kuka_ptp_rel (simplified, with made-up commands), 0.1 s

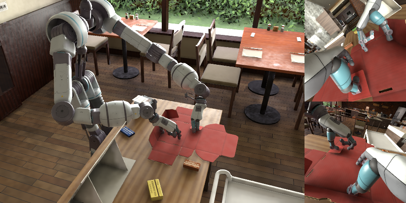R joints 34 46 -38 99 36 -50 52, 695 -248 23, 4 34 -94, 99 -14 -1, 60, tips 21 4 153, 21 114 155, 9 54 93. L joints 72 2 -70 35 103 -51 -73, 826 -159 18, 6 -16 -98, -12 98 -17, 27, tips 24 -25 133, 25 -90 135, 8 -54 93. Torso joints 549. Base. Camera 1056 -1509 1111, -30 78 -54, 94 35 -1

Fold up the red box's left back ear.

R: PTP_REL {A1 1.00, A2 0.18, A3 0.58, A4 0.91, A5 0.47, A6 -2.67, A7 1.23}
R: GRIP(53.7)
R: SET_thumb({thumb_x 1.7, thumb_y 3.3, thumb_z 0.2})
R: SET_index({index_x -0.2, index_y -3.2, index_z -0.1})
L: PTP_REL {A1 -0.21, A2 1.91, A3 0.01, A4 2.19, A5 2.36, A6 0.22, A7 -0.67}
L: GRIP(27.0)
